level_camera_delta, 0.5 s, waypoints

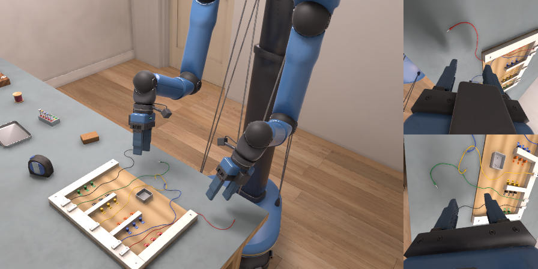R -158 738 934, -3 90 -43, -27 -42 -86, 56. L 95 749 750, -42 90 -15, -78 -43 -45, 57. Camera 821, 3 58 81, 100 -6 0

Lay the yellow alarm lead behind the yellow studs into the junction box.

R515513465544396528500 L548523467474589448500
